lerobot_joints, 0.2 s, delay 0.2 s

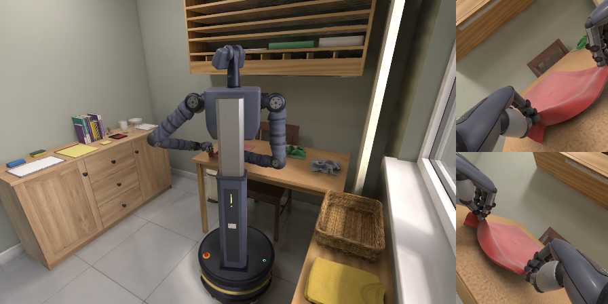R joints -11 8 -64 104 -72 -65 78, 338 46 93, 52 1 -85, 85 2 52, 0, tips 14 37 124, 21 50 125, 4 49 127, -13 47 122, -28 49 109. L joints -18 52 -25 108 -12 2 49, 417 225 92, 44 -29 -85, -71 47 -52, 0, tips 13 -49 121, 22 -46 124, 3 -56 126, -13 -47 122, -28 -49 109. Torso joints 762. Base. Camera -1218 -146 788, 91 14 -39, 13 -99 -3
{"right_j1.pos": -11.3, "right_j2.pos": 8.2, "right_j3.pos": -64.2, "right_j4.pos": 103.7, "right_j5.pos": -71.9, "right_j6.pos": -65.3, "right_j7.pos": 77.9, "right_grip.pos": 0, "right_thumb_x.pos": 14.4, "right_thumb_y.pos": 37.4, "right_thumb_z.pos": 124.4, "right_index_x.pos": 21.4, "right_index_y.pos": 49.8, "right_index_z.pos": 125.4, "right_middle_x.pos": 3.9, "right_middle_y.pos": 49.3, "right_middle_z.pos": 126.8, "right_ring_x.pos": -12.7, "right_ring_y.pos": 46.5, "right_ring_z.pos": 122.0, "right_little_x.pos": -27.5, "right_little_y.pos": 48.7, "right_little_z.pos": 109.4, "left_j1.pos": -18.2, "left_j2.pos": 52.1, "left_j3.pos": -24.6, "left_j4.pos": 108.2, "left_j5.pos": -12.1, "left_j6.pos": 1.7, "left_j7.pos": 48.5, "left_grip.pos": 0, "left_thumb_x.pos": 13.0, "left_thumb_y.pos": -48.6, "left_thumb_z.pos": 120.7, "left_index_x.pos": 22.0, "left_index_y.pos": -45.6, "left_index_z.pos": 123.6, "left_middle_x.pos": 3.3, "left_middle_y.pos": -55.7, "left_middle_z.pos": 126.4, "left_ring_x.pos": -12.8, "left_ring_y.pos": -46.5, "left_ring_z.pos": 121.9, "left_little_x.pos": -27.6, "left_little_y.pos": -48.7, "left_little_z.pos": 109.4, "t1.pos": 761.9, "forward.pos": 0.0, "left.pos": 0.0, "turn_left.pos": 0.0}

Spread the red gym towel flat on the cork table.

{"right_j1.pos": -12.0, "right_j2.pos": 7.7, "right_j3.pos": -64.3, "right_j4.pos": 102.8, "right_j5.pos": -71.5, "right_j6.pos": -65.5, "right_j7.pos": 77.8, "right_grip.pos": 0, "right_thumb_x.pos": 18.6, "right_thumb_y.pos": 68.5, "right_thumb_z.pos": 109.1, "right_index_x.pos": 18.9, "right_index_y.pos": 31.4, "right_index_z.pos": 116.3, "right_middle_x.pos": 5.0, "right_middle_y.pos": 38.0, "right_middle_z.pos": 120.5, "right_ring_x.pos": -12.7, "right_ring_y.pos": 46.5, "right_ring_z.pos": 122.0, "right_little_x.pos": -27.0, "right_little_y.pos": 49.0, "right_little_z.pos": 109.3, "left_j1.pos": -18.8, "left_j2.pos": 52.4, "left_j3.pos": -24.9, "left_j4.pos": 108.0, "left_j5.pos": -12.4, "left_j6.pos": 1.0, "left_j7.pos": 48.1, "left_grip.pos": 0, "left_thumb_x.pos": 18.9, "left_thumb_y.pos": -67.9, "left_thumb_z.pos": 110.5, "left_index_x.pos": 19.2, "left_index_y.pos": -34.2, "left_index_z.pos": 117.3, "left_middle_x.pos": 4.8, "left_middle_y.pos": -45.0, "left_middle_z.pos": 121.2, "left_ring_x.pos": -12.8, "left_ring_y.pos": -46.5, "left_ring_z.pos": 121.9, "left_little_x.pos": -27.4, "left_little_y.pos": -49.5, "left_little_z.pos": 109.4, "t1.pos": 761.9, "forward.pos": 0.0, "left.pos": 0.0, "turn_left.pos": 0.0}
